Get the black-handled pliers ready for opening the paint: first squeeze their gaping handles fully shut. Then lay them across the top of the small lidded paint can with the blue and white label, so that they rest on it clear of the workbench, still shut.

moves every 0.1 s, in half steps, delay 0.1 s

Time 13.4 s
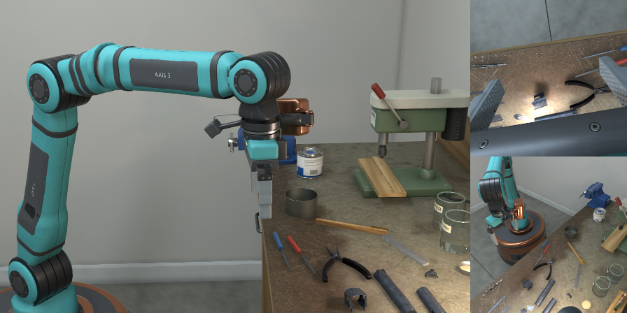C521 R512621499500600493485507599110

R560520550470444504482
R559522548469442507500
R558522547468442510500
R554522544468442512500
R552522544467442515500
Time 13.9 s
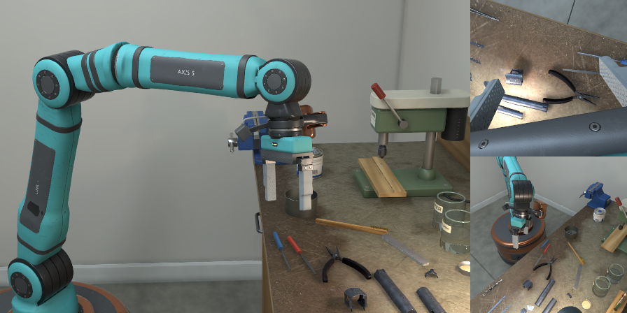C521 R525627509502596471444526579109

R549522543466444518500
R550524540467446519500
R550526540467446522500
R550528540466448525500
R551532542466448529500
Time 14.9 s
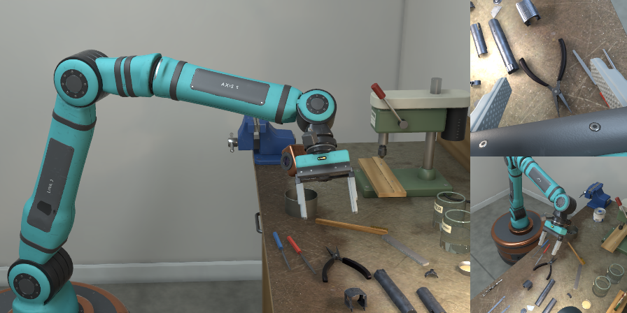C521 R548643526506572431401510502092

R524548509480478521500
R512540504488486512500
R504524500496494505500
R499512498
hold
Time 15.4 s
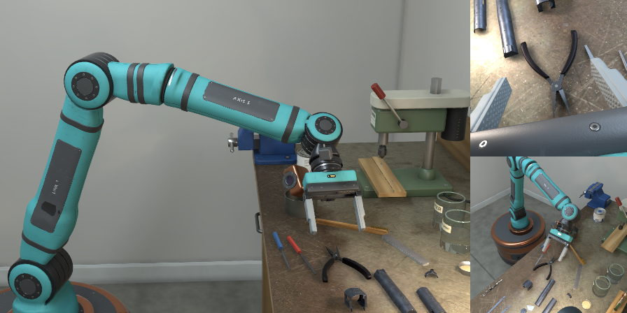C521 R551651526507566425400500491092

hold
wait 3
R497494502
hold
hold
hold
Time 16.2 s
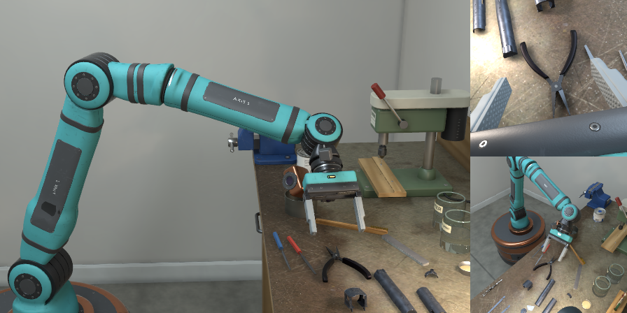C521 R551651526507566425400500491092

R497498499
R499504491
R501512478
R503526463498498501500
R504534451
R502540450
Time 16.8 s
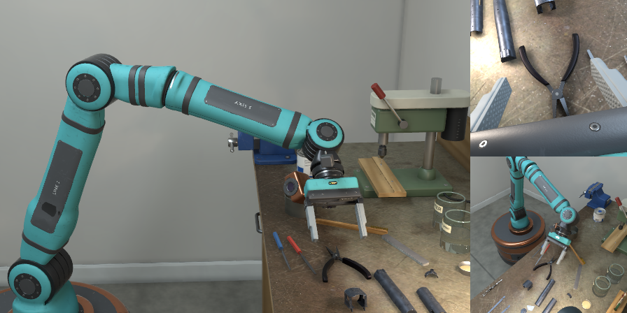C521 R552655521507565425400500490092

R501538455
R500536469
R499532479
R500524488
R499516494
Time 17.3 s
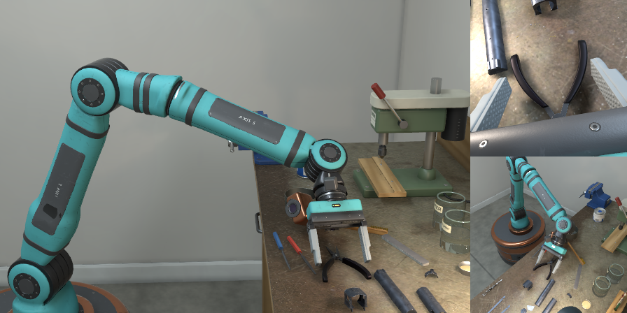C521 R552664513507565425401500490092

R499506498
hold
hold
R498496501500500500460
R498496501500500500460
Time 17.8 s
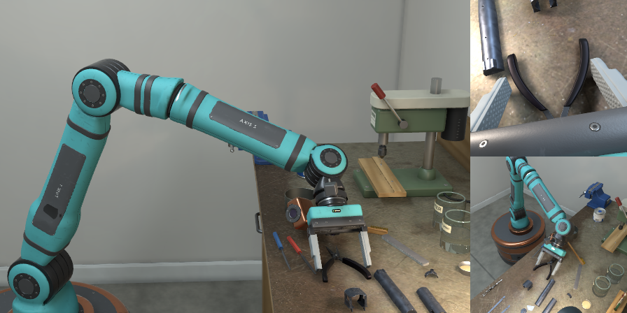C521 R552665513507565425401500490089

R498498501500500500460
R498498504500500500460
R498498504500500500490
R498498504500500500490
R498498501500500500490
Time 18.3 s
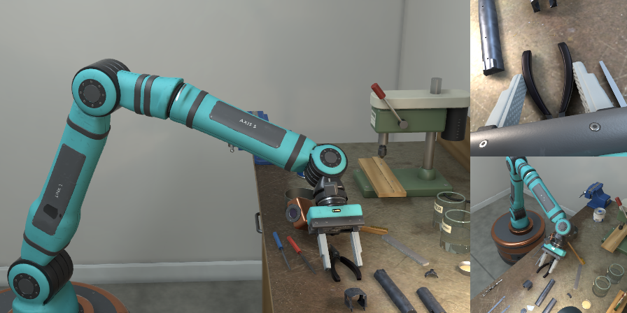C521 R552665513507565425401500490055

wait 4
R499480503
R499460505
R500428519500496500500
R498410536500490500500
R500406566500482500500
R501416591499476498500
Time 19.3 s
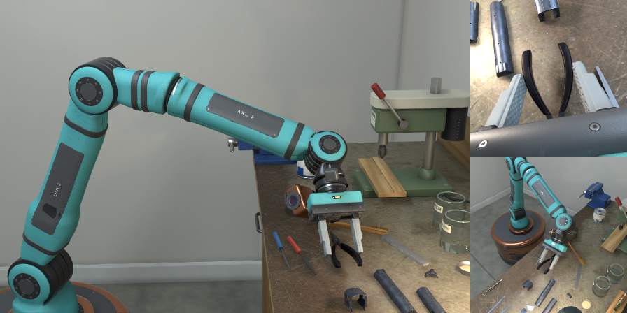C521 R553653517510566425401499486055

R502434613499472498500
R501448623499468498500
R503462629500466500500
R502470632500464500500
R503478633500464500500
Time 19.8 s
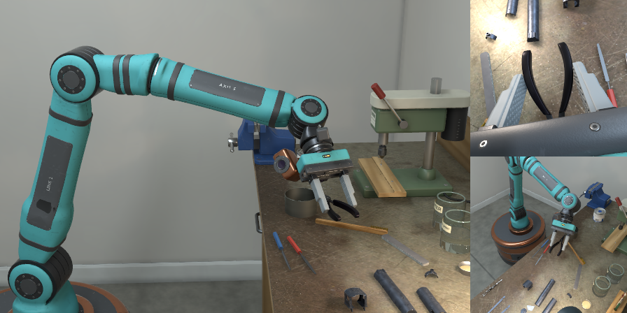C521 R553641539525565428406500467055

R501482634500462500500
R502486636500462500500
R502488636500460500500
R502490636503460501500
R502490636503460501500
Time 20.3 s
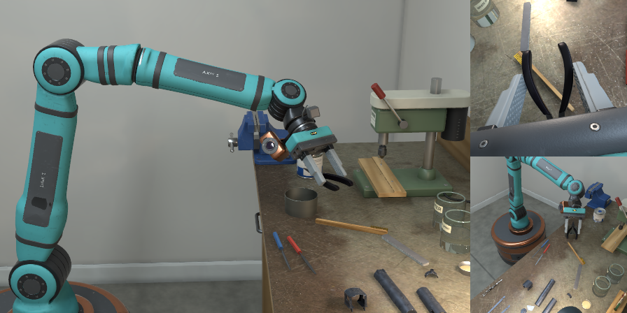C521 R554638571546565439420499440055

R500492637502460499500
R500494637500462500500
R500496637500462500500
R500494637500462500500
R500496637502464499500
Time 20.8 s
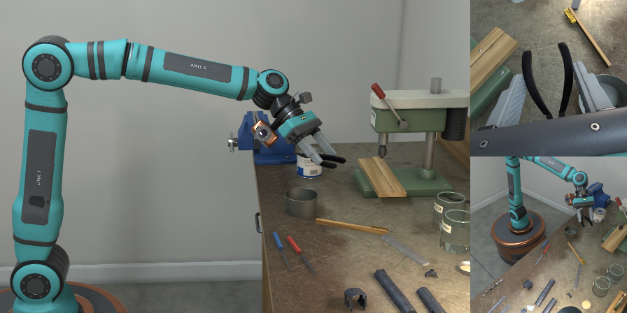C521 R555637598560565453439499421055

R500498637502466499500
R500500633503468501500
R500502628501470502500
R499504612501476502500
R498508594500484500500
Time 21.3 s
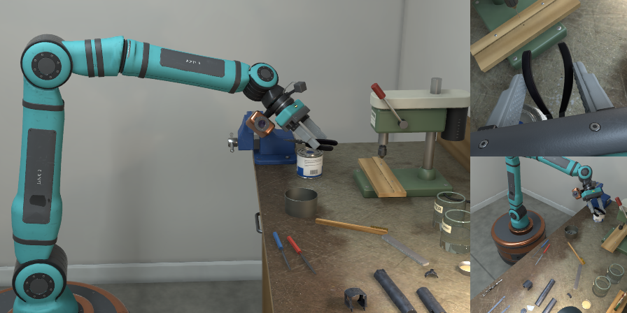C521 R555637630570565471462499407055

R498510567502490499500
R498510543
R499506522
hold
hold
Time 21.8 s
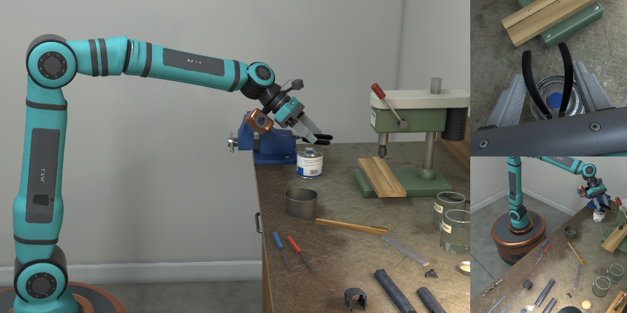C521 R555639643572565475468500405055

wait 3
R498496497
hold
hold
R498498497
hold
hold
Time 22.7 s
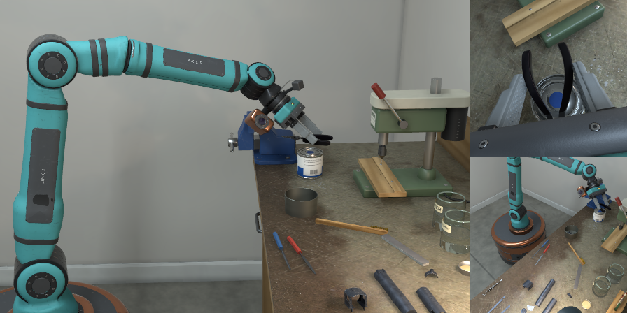C521 R555639643572565475468500405055

hold
R497506499
R496516498
R496526498
R497528499
R497524499
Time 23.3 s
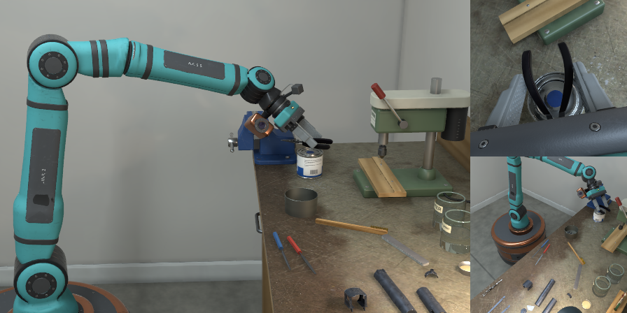C521 R555643642572565476468500405055

R499518498
R499510498
R499506498500500500524
hold
hold
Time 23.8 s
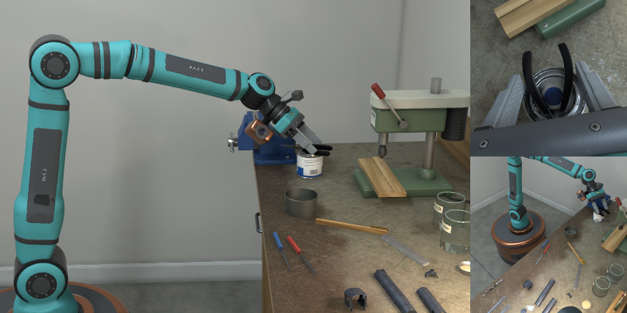C521 R555647642572565475468500405071

hold
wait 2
R491474501500500500531
R483450503
R467418508
R456404512
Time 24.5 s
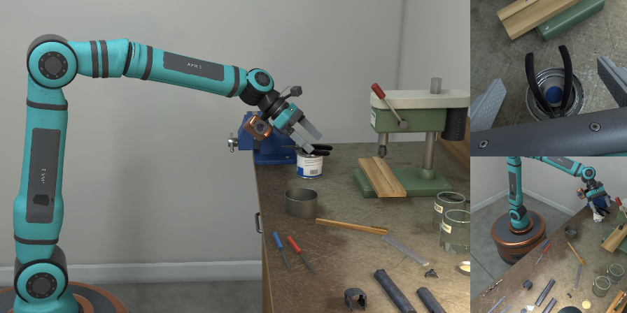C521 R553640643572565475468500405110

R449402516
R449412516
R459432513
R470454509
R481474504
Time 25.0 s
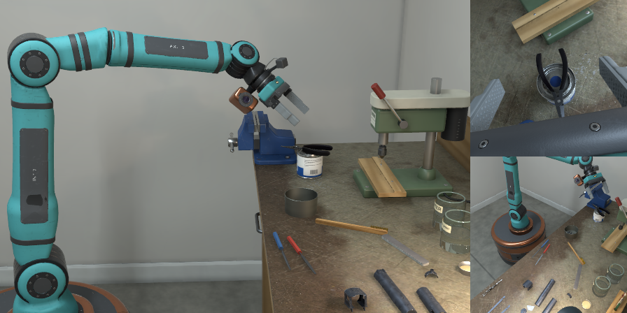C521 R543623646572565475468500405110

hold
hold
R499496498
hold
hold
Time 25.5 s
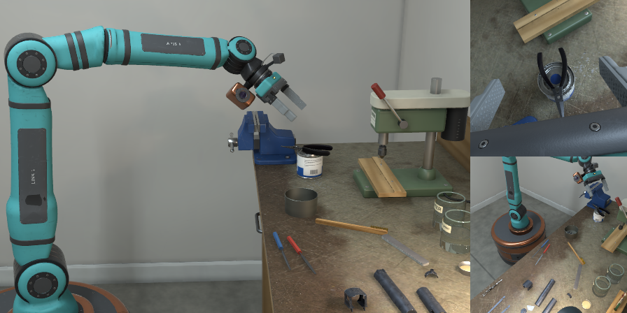C521 R542621647572565475468500405110

hold
hold
hold
hold
hold
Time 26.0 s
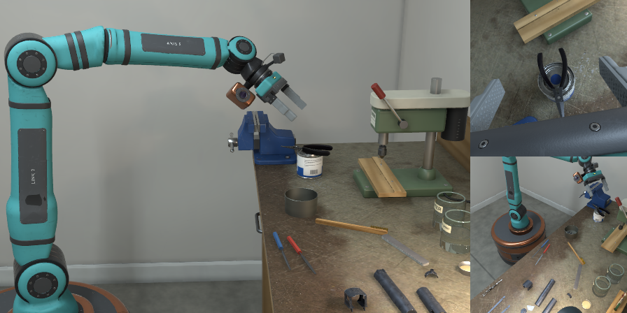C521 R542621647572565475468500405110

done
